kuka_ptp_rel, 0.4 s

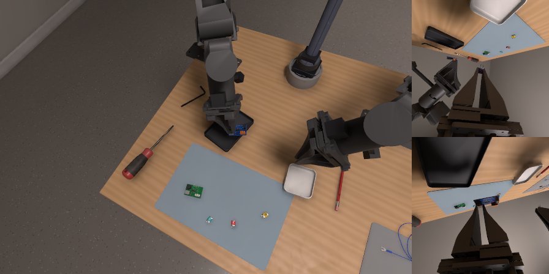R joints 38 -12 129 20 89 16, 322 -78 93, 52 43 -74, -43 88 20, 11. L joints 28 -18 128 23 66 -25, 331 99 135, 40 -67 -63, 88 47 6, 10. Camera 569 61 625, -33 -30 -89, -54 84 -9

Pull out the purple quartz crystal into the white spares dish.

R: PTP_REL {A1 1.30, A2 -4.98, A3 6.42, A4 2.54, A5 3.93, A6 -7.85}
R: GRIP(0.7)
L: PTP_REL {A1 -1.85, A2 0.57, A3 7.33, A4 -1.83, A5 7.82, A6 6.56}
L: GRIP(6.0)
